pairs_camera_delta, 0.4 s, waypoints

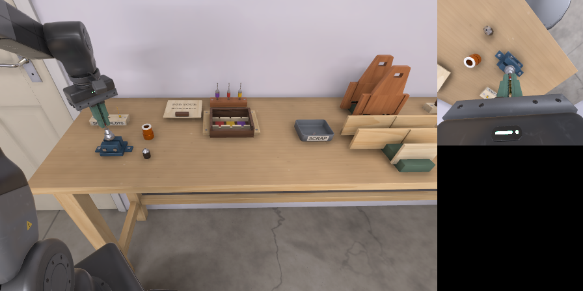R -332 -68 659, -1 74 67, -65 50 -57, 5. Base. Camera 1362, 1 -75 -67

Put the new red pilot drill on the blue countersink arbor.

position x=+0 y=+1 z=+1 rotation rx=-0.6 ry=+34.0 rz=+30.1 grip=-5 | base forward=+0 left=+0 turn_left=+0.0
